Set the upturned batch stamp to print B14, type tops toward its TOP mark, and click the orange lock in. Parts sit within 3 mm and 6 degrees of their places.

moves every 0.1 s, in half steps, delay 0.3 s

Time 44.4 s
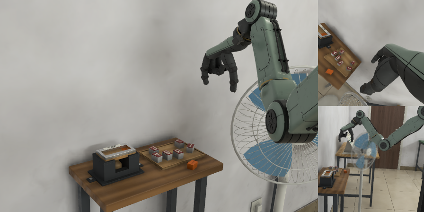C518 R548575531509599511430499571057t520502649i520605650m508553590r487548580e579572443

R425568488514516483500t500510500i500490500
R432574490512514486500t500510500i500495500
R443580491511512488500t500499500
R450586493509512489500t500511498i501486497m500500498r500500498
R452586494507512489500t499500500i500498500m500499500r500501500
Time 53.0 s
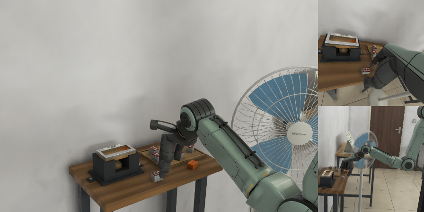C518 R506628488474597504501497600024t519526648i520586650m508552589r486549579e574600389

R503500491510558518500
R501500489512556517500
R499502490514556517500
R500502492514550512500
R500500494511536509500
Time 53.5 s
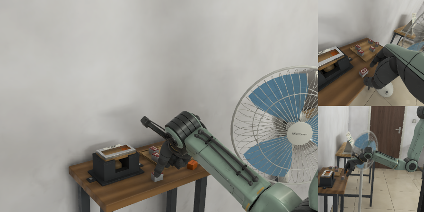C518 R507628486463589528555497584024t519526648i520586650m508552589r486549579e574601384

R499500498506522505500
R500500500
hold
hold
R494506508
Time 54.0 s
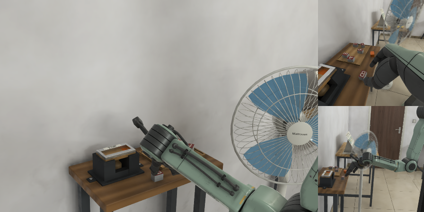C518 R507627485469581550583497556024t519526648i520586650m508552589r486549579e569600385

R489514518500502500500
R483524526
R481530527498502501500
R489526518
R496518508
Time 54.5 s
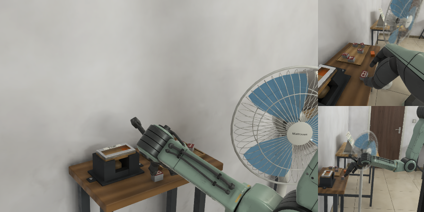C518 R506629487470581551584497555024t519526648i520586650m508552589r486549579e567599386

hold
R500502500
hold
hold
Rt500501500i500499500
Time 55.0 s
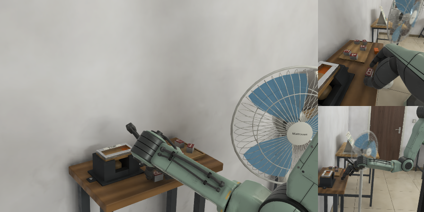C518 R503635491470581550584497554024t519526648i520586650m508552589r486549579e564598389

R500502500t500504500i500496500
hold
Rt500504500i500495500
Rt500503500i501495500
Rt500503500i501495500
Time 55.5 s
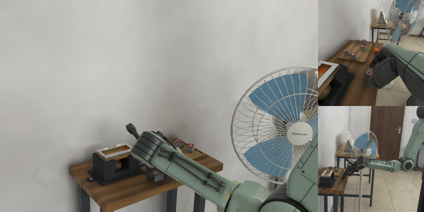C518 R503635491470581550584497554021t520528648i520584650m508552589r486549579e564598389

Rt500503500i501495500
R500498500i500497499
R498488501500498500500t501508498i501492498m500500497r500500498
R494476502500492500500t501514496i501487496m500499496r500500496
R488454508500474500500t501514496i502487496
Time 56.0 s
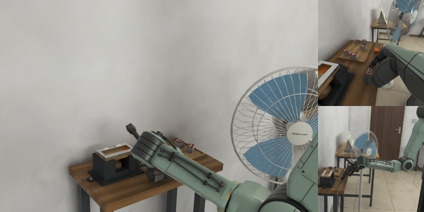C518 R503635491470581550584497554015t520531649i521579650m508552590r486549579e564598389

R478432515500456500500t501514497i502485496m500500496r500500497
R472426517500446500500m500500496r500500497
R468430518501442502500m500500496r500500497
R467444521501440502500t501515496m500500496r500501497
R467462523500440500500m500500496r500501497
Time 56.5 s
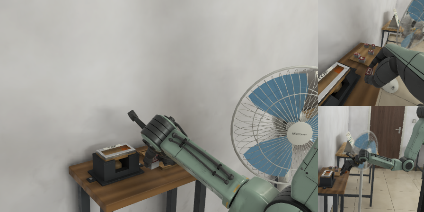C518 R499623493459581541569497573013t520532648i521578650m508552584r486549575e566599389

R465474523500440500500
R465486521501440502500m500501497r500501497
R465496521501440502500
R465498521499440503500
R463498522499438503500m500501499r500501499
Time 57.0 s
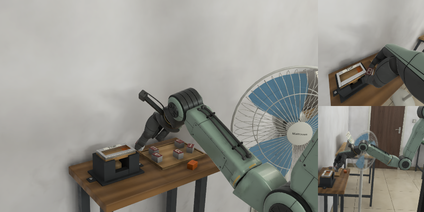C518 R489611497444582513519497598013t519533648i520578650m508552578r486550570e568598394

R461500523500440500500
R463504522500442500500
R464506519498446501500
R475510514498460501500
R488512508499480503500
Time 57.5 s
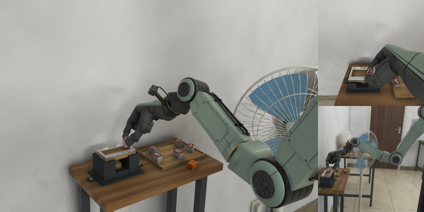C518 R479611502446582481463497593014t519533648i520578650m508554576r486551568e565592411

R498512501498494501500
R499504498500498500500
hold
hold
hold
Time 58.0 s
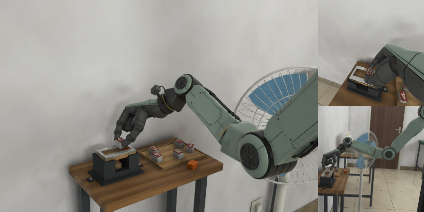C518 R474613504452581467441497581014t519533648i520578650m508554576r486551568e561583424

hold
R499500498
R499504498500502500500t502514496i502486496
R499508498
R500510500
R500510500
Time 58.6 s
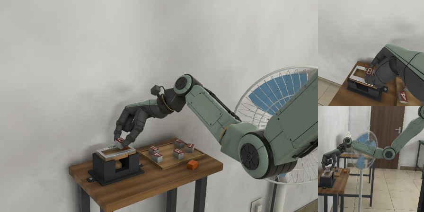C518 R474613503452581467441497580014t519533648i520578650m508554576r486551568e561583424

R500510500
R500510500
hold
hold
hold
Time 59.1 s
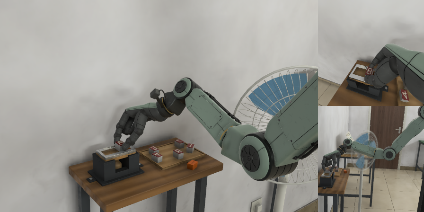C518 R474616503452581468441497581014t520533648i520578650m508554576r486551568e561584423

Rt501509498i502491498
R497502499t500502500i500498500
Rt500499500i500501500
hold
Rt500499500
R499502498t500499500i500500499
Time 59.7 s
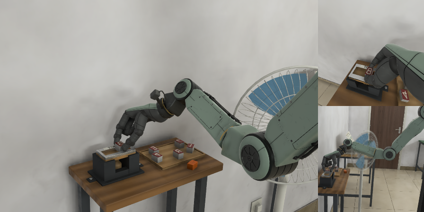C518 R474617503452581468441497581015t520532648i521579650m508554576r486551568e561584423

Rt499496500i499503500
R499500498t499493500i499506500m500499505r500498504
R499492498t498491501i499506500m500498508r500497507
R502484499500502500500t498492501i500503500m500498509r500497508
R511476503500512500500t499498500m499500507r500499507
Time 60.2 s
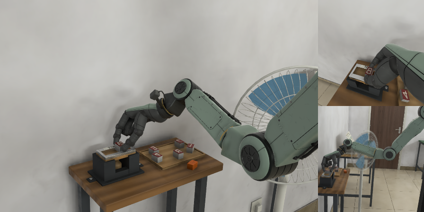C518 R474617503452581468441497581017t521531648i520581650m508554576r486551568e561584423

R523476506500526500500t500502500m499501505r500500505
R538486507500544500500m500500503
R549498508500558500500m500501502
R553504509500562500500t500501500
R551506509500564500500
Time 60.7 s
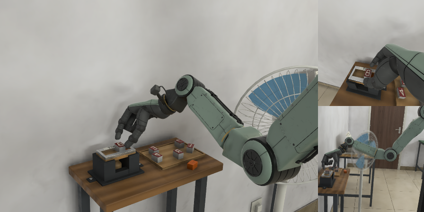C518 R476612504449581472450498586027t519524648i520587650m508552587r486548578e562586420

R547512509502564499500
R547520509502562499500
R547528509500560500500
R545536509500562500500
R545542511501562497500
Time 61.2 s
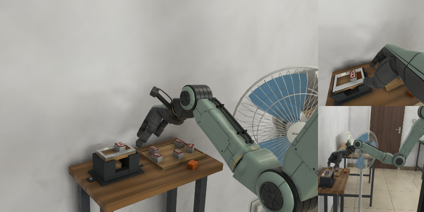C518 R490613508442581505505498600025t520525649i520587650m508553589r486548579e568595404

R545544511501562497500
R538538509499556498500
R527526506499542498500
R518516503501526497500
R507508502
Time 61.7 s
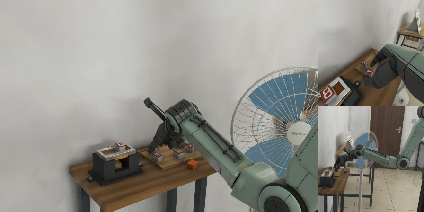C518 R503623512454581536559497581025t520525649i520587650m508553589r486548579e566597398

hold
hold
R500500500
R497502503t500503500i500497500
R491508511498500501500t500505500i500496500
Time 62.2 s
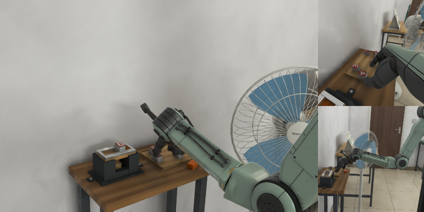C518 R508627514463581546575496567025t520525649i520587650m508553589r486548579e563596399

R485516519i500495500
R480526525
R482530524t500499500i500499500
R490524514t500501500i500498500
R495514504t500507499i501492499m500500498r500500499
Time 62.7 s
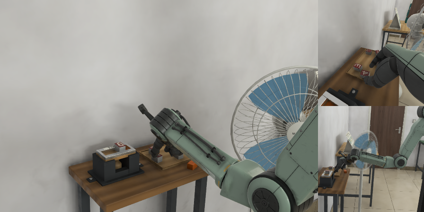C518 R505629517463581545575497567019t520530649i520583650m508553589r486548579e562594401

Rt499500500i500499500m500500501r500500501
Rt500499500m500500501r500500501
hold
hold
R501502502t500502500i500497500
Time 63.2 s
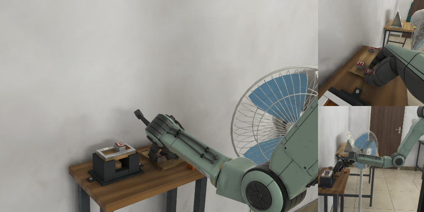C518 R503634519463581545575497567014t519532648i521579650m508552589r486548579e559593404

R500504500t500504500i500495500
R500502500t500504500
Rt500504500i501495500
Rt500503500i501495500
Rt500503500i501495500
Rt500501499i500498499
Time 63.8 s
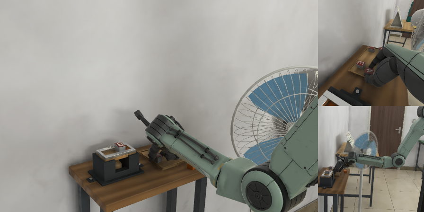C518 R503634519463581545575497567011t520534648i521577650m508553590r486548580e559593404

R500498500t501507498i501493497m500500497r500500498
R499492498500498500500t501513497i502488496m500499496r500500496
R500484494500494500500t501515496i502487496
R503476482500476500500m500500496r500500496
R506472471500456500500i502486496m500500496r500500497
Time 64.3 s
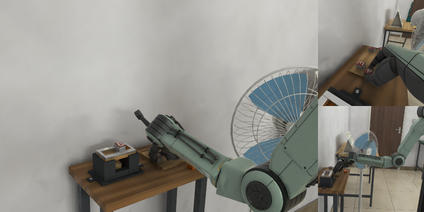C518 R503634519463581545575497567008t520536648i521573650m508553589r486548580e559593404

R506474465501448502500m500500496r500500497
R504480465501448502500m500500496r500501497
R502488466500448500500
R502496466500448500500m500500496r500501497
R503504468501450502500
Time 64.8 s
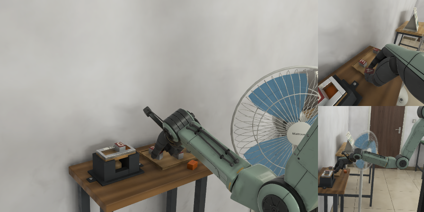C518 R503628513452581533553497585006t519537648i522573650m508552582r486548574e568597397

R503508468499450503500t502514496m500501497r500501497
R502514466498450501500
R500518466500448500500
R499524469500450500500m500501499r500502499
R498526473500456500500
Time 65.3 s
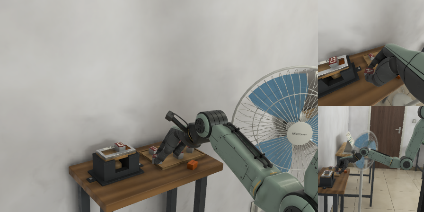C518 R504628503442581507508497600006t519537648i522573650m508553577r486550569e576600392

R500526479498466501500
R500522487498480501500
R501514496
hold
hold
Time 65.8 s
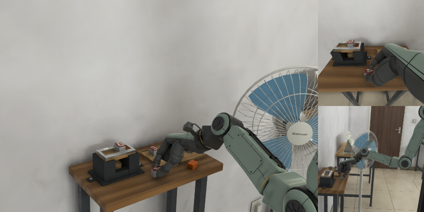C518 R504634494444581483466497594007t519537648i522573650m508554576r486552567e578599396

R500502500t502512497i501488496
Rt501506499i500494499
Rt500499500i501500500
R500500500i501500500
Ri500501500
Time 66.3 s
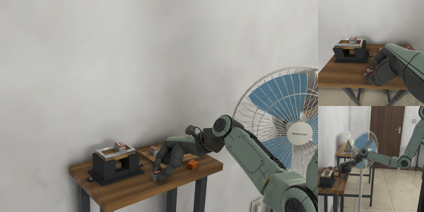C518 R504636493445581481464497593007t519537648i522573650m508554576r486552567e578599396

Rt500499500
Rt500498500i500502500
Rt500494500i499507499m500500502r500499502
R500492500t500491500i498511499r500498506
R500482500500502500500t500492500i498510500m500498508r500499506
